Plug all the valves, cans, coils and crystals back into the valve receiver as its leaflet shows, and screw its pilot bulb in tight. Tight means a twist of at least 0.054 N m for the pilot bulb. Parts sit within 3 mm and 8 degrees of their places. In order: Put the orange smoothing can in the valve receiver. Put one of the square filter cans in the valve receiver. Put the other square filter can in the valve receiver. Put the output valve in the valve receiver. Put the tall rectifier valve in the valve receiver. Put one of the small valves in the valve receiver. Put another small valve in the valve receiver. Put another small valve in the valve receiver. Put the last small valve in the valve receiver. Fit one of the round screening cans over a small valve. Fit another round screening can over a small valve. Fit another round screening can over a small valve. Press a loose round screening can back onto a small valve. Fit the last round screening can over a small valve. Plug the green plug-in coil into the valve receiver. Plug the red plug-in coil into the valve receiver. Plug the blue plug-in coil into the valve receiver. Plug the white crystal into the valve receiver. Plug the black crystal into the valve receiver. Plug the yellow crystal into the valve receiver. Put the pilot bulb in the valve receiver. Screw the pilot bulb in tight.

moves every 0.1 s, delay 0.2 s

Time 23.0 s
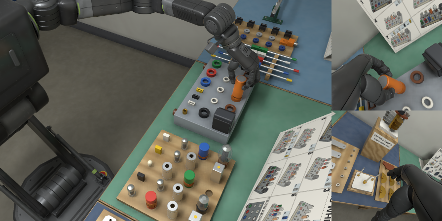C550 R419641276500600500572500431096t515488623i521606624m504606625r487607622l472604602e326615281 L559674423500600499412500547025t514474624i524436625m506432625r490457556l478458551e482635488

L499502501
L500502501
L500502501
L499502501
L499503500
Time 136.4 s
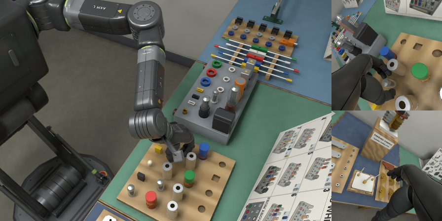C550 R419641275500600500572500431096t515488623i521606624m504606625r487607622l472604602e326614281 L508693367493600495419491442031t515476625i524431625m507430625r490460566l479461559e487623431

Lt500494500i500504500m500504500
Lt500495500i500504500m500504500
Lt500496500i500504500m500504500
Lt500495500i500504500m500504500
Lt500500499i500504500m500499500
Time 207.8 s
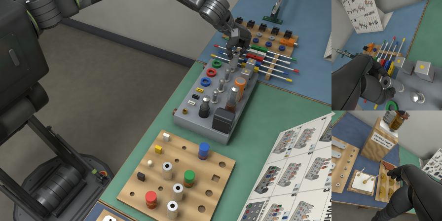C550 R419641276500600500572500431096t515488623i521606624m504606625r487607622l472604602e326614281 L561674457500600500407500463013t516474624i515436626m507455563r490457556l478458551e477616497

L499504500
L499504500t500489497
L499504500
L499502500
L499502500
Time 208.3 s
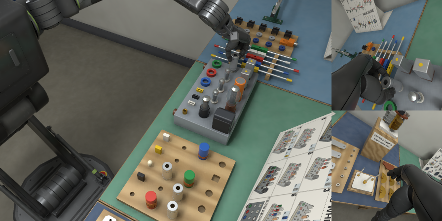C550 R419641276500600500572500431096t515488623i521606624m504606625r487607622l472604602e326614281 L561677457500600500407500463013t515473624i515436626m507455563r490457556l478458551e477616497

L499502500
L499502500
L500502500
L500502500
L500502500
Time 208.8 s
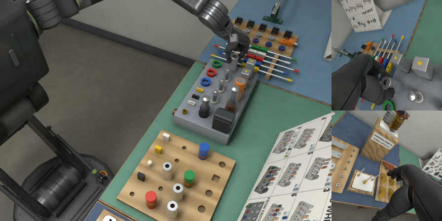C550 R419641276500600500572500431096t515488623i521606624m504606625r487607622l472604602e326614281 L561678457500600500407500463013t514473624i515436626m507455563r490457556l478458551e477617497

L499502500
L499502500
L499502500
L499502500
L499503500t503488498i502511497
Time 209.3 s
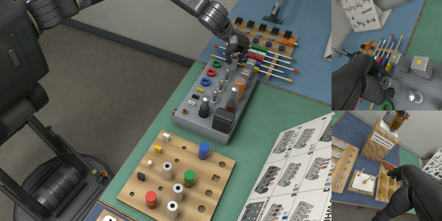C550 R419641276500600500572500431096t515488623i521606624m504606625r487607622l472604602e326614281 L561680457500600500407500463013t514473624i515436626m507455563r490457556l478458551e477617497

Lt503486497i502514496
L500499500t503483496i503516495
Lt503481495i503518494
hold
hold
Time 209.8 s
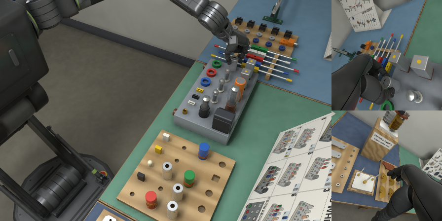C550 R419641276500600500572500431096t515488623i521606624m504606625r487607622l472604602e326614281 L561680458500600500407500463012t515473624i515437626m507455563r490457556l478458551e477617497

hold
hold
Lt503482495
Lt502487497i502512497r500500499
Lt502485496i502514496
L499498500t503482495i503517495
Lt503480494i503519493
L500498500t502487497i502513496
Lt502490498i501510497
Lt502489497
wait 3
Lt502486496i502512496
Lt502484496i502514496
Lt503482495i503517495
Lt502479494i503519494
Lt503477493i504521492
L499498499t501488497i501511497
Lt500501500i500499500
hold
Lt500502500i500498500
Lt500502500i500498500
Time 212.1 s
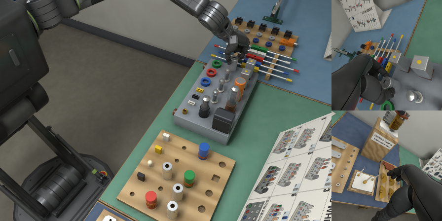C550 R419641276500600500572500431096t515488623i521606624m504606625r487607622l472604602e326614281 L561680457500600500407500463015t515475624i515435626m507455563r490457555l478458550e477617497

Lt500503500i500498500
Lt500506500i500492499m500501504r500501504l500501503
Lt500504500m500501506
Lt500502500i500495500r500502507l501502506
Lm499500506r500501504l500501503
Lm499500506r500500502l501502504
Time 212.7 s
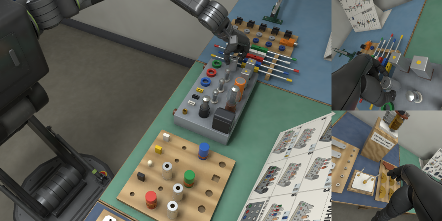C550 R419641276500600500572500431096t515488623i521606624m504606625r487607622l472604602e326614281 L561679457500600500407500463024t515480624i515427625m507456568r490459560l478459554e477617497

Lr500500502l501501503
L500497500m500500502
L500493501m500500501r500500502l500500502
L500488500r500500502
L499485500
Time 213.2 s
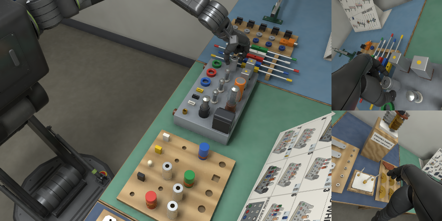C550 R419641276500600500572500431096t515488623i521606624m504606625r487607622l472604602e326614281 L561679457500600500407500463024t515480624i515426626m506456573r490459564l479461559e477617497

L499480499
L499476500r500501501
L499474500
L499474500
L499476500
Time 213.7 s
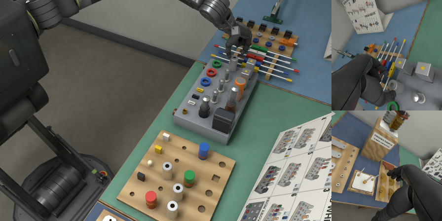C550 R419641276500600500572500431096t515488623i521606624m504606625r487607622l472604602e326614281 L561669457500600500407500463024t515480624i515426626m506456574r490460566l479461559e476615498

L499480500
L498486500
L499493500
hold
hold
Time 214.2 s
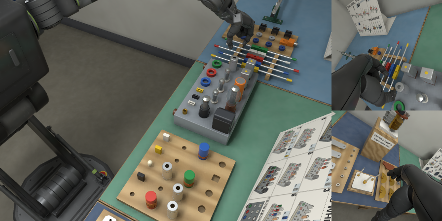C550 R419641276500600500572500431096t515488623i521606624m504606625r487607622l472604602e326614281 L561661457500600500407500463024t515480624i515426626m506456574r490460566l479461559e476613498

hold
L496499493
L492499486
L487498479e502494495
L485498476
L482497471
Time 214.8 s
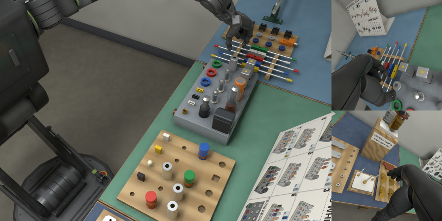C550 R419641276500600500572500431096t515488623i521606624m504606625r487607622l472604602e326615281 L558661453500600500407500463024t515480624i515426626m506456574r490460566l479461559e476612497

L480498468
L478499464
L476498462
L475499459e508491481
L475500458500500501500e509490478
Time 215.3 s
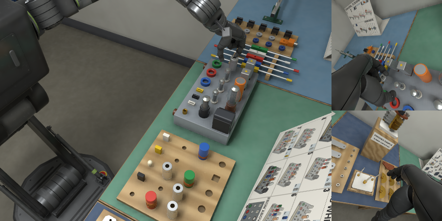C550 R419641276500600500572500431096t515488623i521606624m504606625r487607622l472604602e326615281 L549661437501600500407501463024t515480624i515426626m506456574r490460566l479461559e479610492

L475500457e509491476
L475499457e509493474
L475501459e509494472
L476499458e508493471
L475498458e507492469
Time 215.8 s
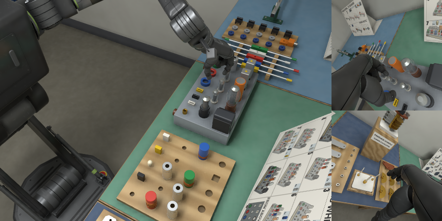C550 R419641276500600500572500431096t515488623i521606624m504606625r487607622l472604602e326615281 L537661416500600500407500462024t515480624i515426626m506456574r490460566l479461559e483606480

L473499458e507494467
L473497458e505493465
L474498458e504494464
L475500459e503496462
L476498459e501496462
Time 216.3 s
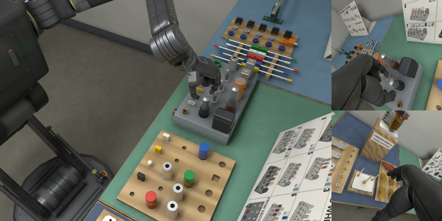C550 R419641276500600500572500431096t515488623i521606624m504606625r487607622l472604602e326615281 L524661395500600500407500463024t515480624i515426626m506456574r490460566l479461559e486603463

L476500460e500497461
L476500459e498498459
L475498459499500500500e496498459
L475500460e494500460
L476499461e492501460
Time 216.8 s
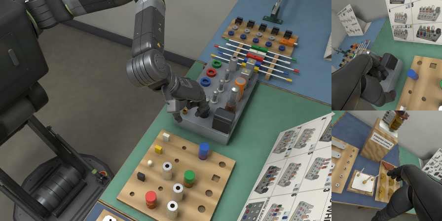C550 R419641275500600500572500431096t515488623i521606624m504606625r487607622l472604602e326614281 L513661374500600500407500462024t515480624i515426626m506456574r490460566l479461559e486601443

L477502462e491503460
L480510467e491506464
L482517473
L488526484
L494528493
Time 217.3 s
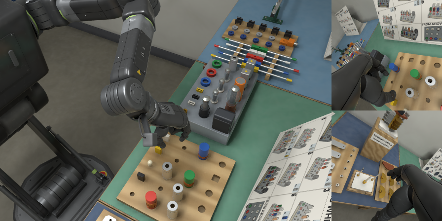C550 R419641275500600500572500431096t515488623i521606624m504606625r487607622l472604602e326615281 L502665356500600500407500462024t515480624i515426626m506456574r490460566l479461559e482603425

L499526499
L500523500
L500517501
L499512501
hold
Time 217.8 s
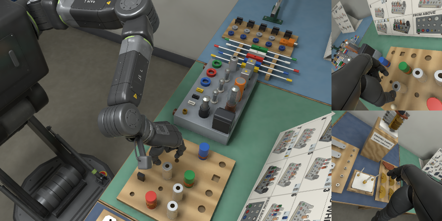C550 R419641276500600500572500431096t515488623i521606624m504606625r487607622l472604602e326615281 L501677354500600500407500462024t515480624i515426626m506456574r490460566l479461559e482611422

hold
L500499502
hold
hold
hold
hold
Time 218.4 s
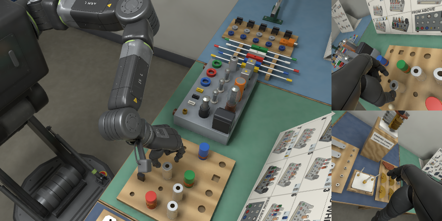C550 R419641275500600500572500431096t515488623i521606624m504606625r487607622l472604602e326615281 L501679354500600500407500462024t515480624i515426626m506456574r490460566l479461559e482612422

L500499502
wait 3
L500503502
L500508503
L500512503
L499514502e500505499
L499516502e500507497
L499516502e500507498
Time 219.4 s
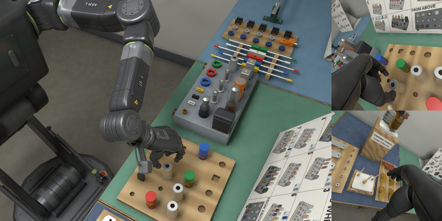C550 R419641275500600500572500431096t515488623i521606624m504606625r487607622l472604602e326615281 L501682354500600500407500462024t515480624i515426626m506456574r490460566l479461559e483614422

L499513502
L499509501
hold
L500502502
hold
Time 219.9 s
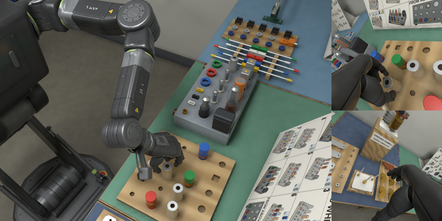C550 R419641275500600500572500431096t515488623i521606624m504606625r487607622l472604602e326615281 L500689355500600500407500462024t515480624i515426626m506456574r490460566l479461559e483617421

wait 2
Lt500497500i500505500
Lt500495500i500507500
hold
Lt500496500i500507499
Lt500496500i500507499
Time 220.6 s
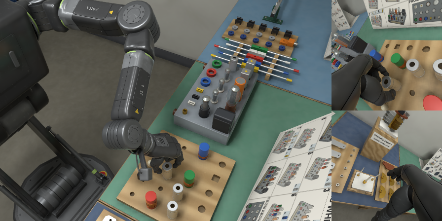C550 R419641275500600500572500431096t515488623i521606624m504606625r487607622l472604602e326615281 L501689355500600500407500462017t515476624i515432626m506456574r490460566l479461559e483617421

Lt500496500
Lt501495499
Lt501487496i502513496m500500498r500500498l500499498
Lt502479493i503521492m500500497r500500497l501500497
Lt502478493i504522492m500500497l501499497
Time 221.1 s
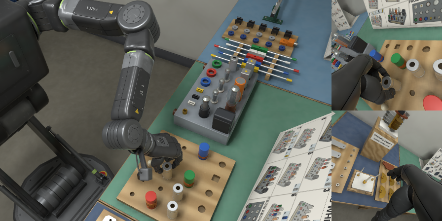C550 R419641275500600500572500431096t515488623i521606624m504606625r487607622l472604602e326615281 L501689355500600500407500462013t515474624i515435626m506456573r490460566l479461559e483617421

Lt503478493i504522492m500500497r500500497l501499498
Lm500500497r500500497l500500498
Lm500500497l500500498
Lm500500497r500500497l500500498
hold
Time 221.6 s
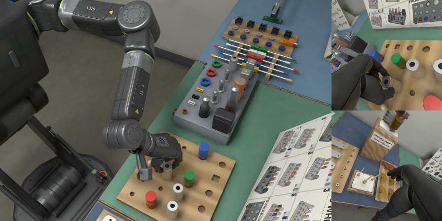C550 R419641275500600500572500431096t515488623i521606624m504606625r487607622l472604602e326615281 L501689355500600500407500462011t514473624i516437625m506456568r490460561l479460555e483617421

Lm500500497r500499497l500499498
L500497501
L500495501m500500497r500499498l500499498
L500491501
L499488501
L499483501t504478493m500499499r500499499l500499499
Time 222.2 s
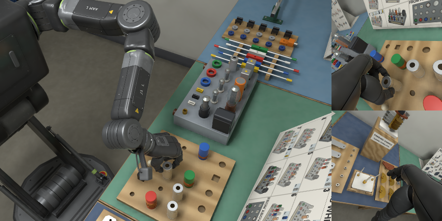C550 R419641275500600500572500431096t515488623i521606624m504606625r487607622l472604602e326615281 L501688355500600500407500462011t514473624i516437625m506456564r490459557l478459552e483616421

L499479501
L500475502
L500473502r499499499e498484503
L501468502e498482503
Re499499500 L500465502e497481503
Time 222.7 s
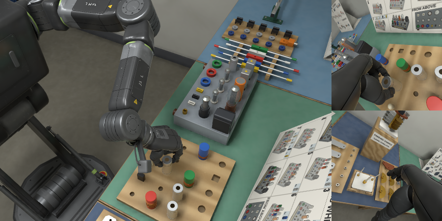C550 R419641275500600500572500431096t515488623i521606624m504606625r487607622l472604602e326615281 L501678355500600500407500462012t515473624i516437625m506455563r490458556l478458551e483611423

L501462503e497481504
L502460504e496480505
L506459511
L512469523
L519479534
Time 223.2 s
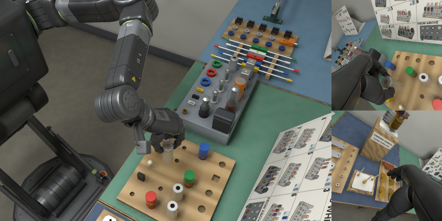C550 R419641275500600500572500431096t515488623i521606624m504606625r487607622l472604602e326615281 L502660356500600499407500462012t515473624i516437625m506455563r490458556l478458551e481601426

L526490541
L528497544e509499541
L528499544e507500541
L525499544e504500541
L524501545e503503541
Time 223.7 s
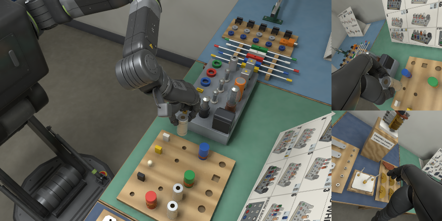C550 R419640276500600500572500431096t515488623i521606624m504606625r487607622l472604602e326614281 L513655375500600499407499463012t515473624i516437625m506455563r490458556l478458551e485599445

L523500545e501504541
L523499545e499504540
L524500546e498506539
L524499544t505478493r500499500e496506536
L524499543e495506534
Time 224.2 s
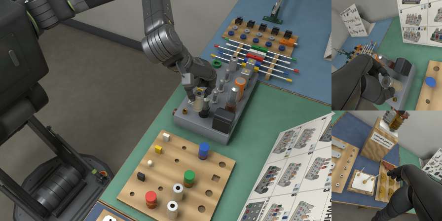C550 R419641276500600500572500431096t515488623i521606624m504606625r487607622l472604602e326615281 L525655396500600499407499462012t515473624i516437625m506455563r490458556l478458551e486601465

L524501543e494508533
L524498543e493507532
L524500544e492508530
L524500544e492508528
L524500542e492508525
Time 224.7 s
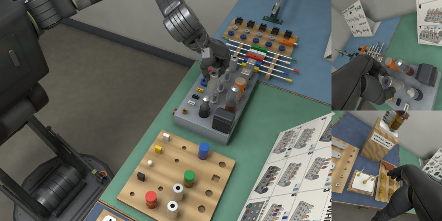C550 R419641276500600500572500431096t515488623i521606624m504606625r487607622l472604602e326615281 L537655417500600499407499463012t516473624i516437625m506455563r490457556l478458551e483604481

L522499539e493507521
L521500537e493507518
L519499533e494506515
L517501530e495506512
L514502525
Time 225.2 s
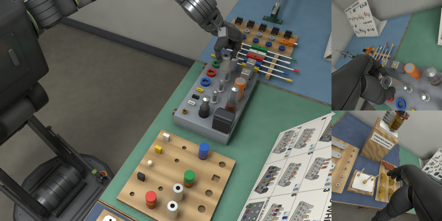C550 R419641276500600500572500431096t515488623i521606624m504606625r487607622l472604602e326615281 L548656436499600499407499462012t516473624i516437625m506455563r490457556l478458551e479608491

L511509521
L507512514
L504515508
L501514503
L500512501
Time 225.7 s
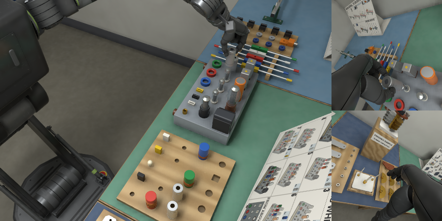C550 R419641276500600500572500431096t515488623i521606624m504606625r487607622l472604602e326615281 L554660445500600499407499462012t517473624i516437625m506455563r490457556l478458551e477611495

L500508500
hold
Lt502478493
hold
hold
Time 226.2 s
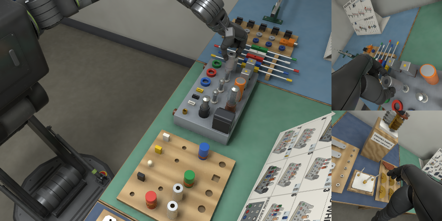C550 R419641276500600500572500431096t515488623i521606624m504606625r487607622l472604602e326615281 L554664445500600499407500462012t516473624i516437625m506455563r490457556l478458551e478612495

hold
hold
L498499499
hold
hold
hold
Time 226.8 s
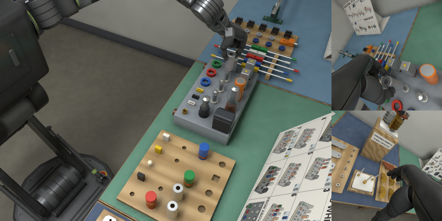C550 R419641276500600500572500431096t515488623i521606624m504606625r487607622l472604602e326615281 L554664445500600499407500462012t516473624i516437625m506455563r490457556l478458551e478612495

hold
L500500501501500500500
L500502501502500500500
L500503500
L500503500502500500500
L500503500
L500503500
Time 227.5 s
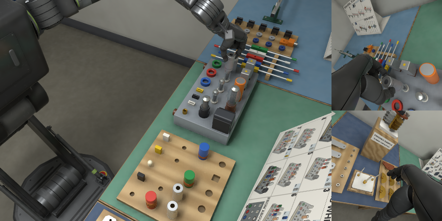C550 R419641276500600500572500431096t515488623i521606624m504606625r487607622l472604602e326615281 L554666445500600502407500462012t516473624i516437625m506455563r490457556l478458551e478613494

L500504500
L500504500
L499505501
L499505501
L499506501
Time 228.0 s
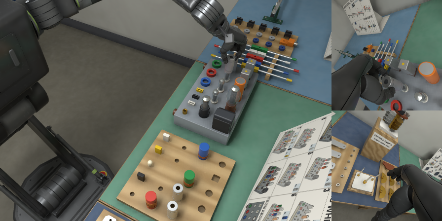C550 R419641276500600500572500431096t515488623i521606624m504606625r487607622l472604602e326615281 L554668445500600502407501462012t516473624i516437625m506455563r490457556l478458551e479613494

L499505500
L499505500
L499504500
L499505501
L499505501
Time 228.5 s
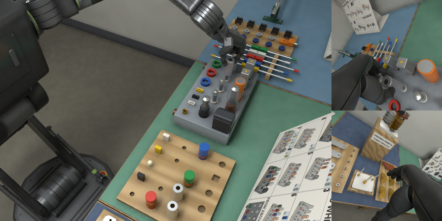C550 R419641276500600500572500431096t515488623i521606624m504606625r487607622l472604602e326615281 L554671445500600502407501462012t516473624i516437625m506455563r490457556l478458551e479614494

L499505500
L500505500
L500505500e501498498
L500505500
L499505499
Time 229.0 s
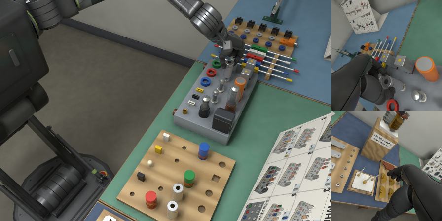C550 R419641276500600500572500431096t515488623i521606624m504606625r487607622l472604602e326615281 L554674445499600502407500462012t516473624i516437625m506455563r490457556l478458551e479615494

L499506500
L499504500
L500502500
L499502500
L499502501
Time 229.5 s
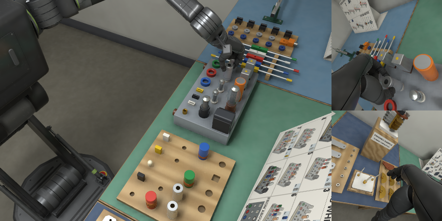C550 R419641276500600500572500431096t515488623i521606624m504606625r487607622l472604602e326614281 L554677445500600502407501463012t516473624i516437625m506455563r490457556l478458551e479615493

L499503501
L499503501
L499502500
L500502500
L500502500
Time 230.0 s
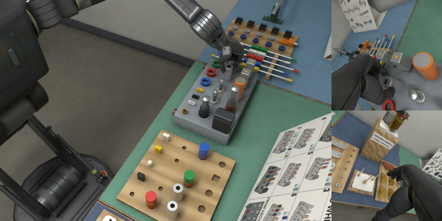C550 R419641276500600500572500431096t515488623i521606624m504606625r487607622l472604602e326614281 L554679445500600502407501462012t516473624i516437625m506455563r490457556l478458551e479616493

L500502500
L499502500
L499503500
L499504500
L500504500
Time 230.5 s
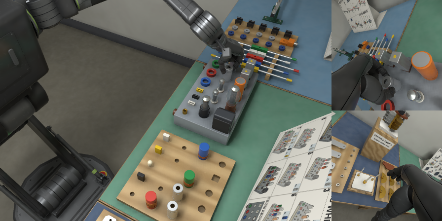C550 R419641276500600500572500431096t515488623i521606624m504606625r487607622l472604602e326614281 L554680445500600502407501462012t516473624i516437625m506455563r490457556l478458551e479616493

L500505500
L500499501
L500499501
hold
hold
hold
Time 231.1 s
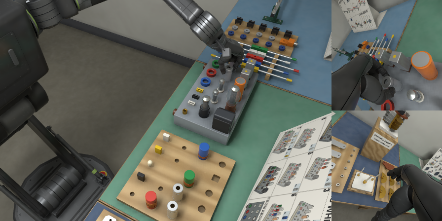C550 R419641276500600500572500431096t515488623i521606624m504606625r487607622l472604602e326614281 L554680445500600502407501462012t516473624i516437625m506455563r490457556l478458551e479616493

hold
hold
L500499500
L500498500
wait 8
L500497500
hold
hold
L499496500
hold
hold
hold
hold
hold
hold
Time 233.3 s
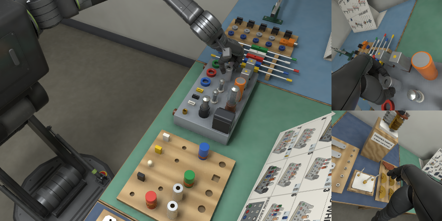C550 R419641276500600500572500431096t515488623i521606624m504606625r487607622l472604602e326614281 L554679445500600502407501462012t516473624i516437625m506455563r490457556l478458551e479616493

hold
hold
hold
L499500500
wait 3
Lt501488497i501511497
Lt500501500i500501500
Li500499500
